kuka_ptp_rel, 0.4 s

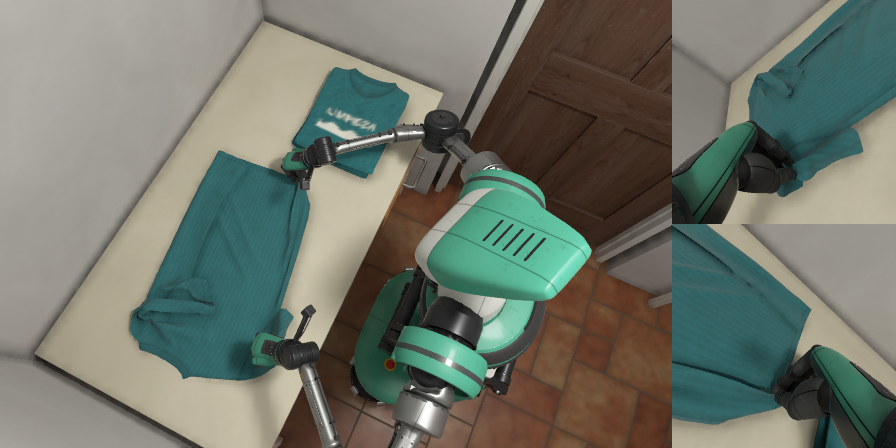R joints 68 42 -62 94 47 -73 43, 599 -164 843, -10 0 -100, 99 6 -10, 0, tips 14 43 123, 22 50 125, 4 49 125, -12 47 122, -28 49 109. L joints 75 93 -75 137 55 -65 61, 418 314 886, -7 1 -100, -98 -16 6, 0, tips 16 -39 126, 21 -53 126, 3 -49 126, -12 -47 121, -28 -49 109. Torso joints 212. Base. Camera 226 385 2187, 14 -33 -93, -90 -44 2

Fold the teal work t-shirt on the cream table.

R: PTP_REL {A1 0.11, A2 -0.01, A3 0.06, A4 0.03, A5 0.09, A6 -0.14, A7 -0.03}
L: PTP_REL {A1 0.33, A2 -0.24, A3 0.42, A4 -0.30, A5 0.66, A6 -0.43, A7 -0.42}
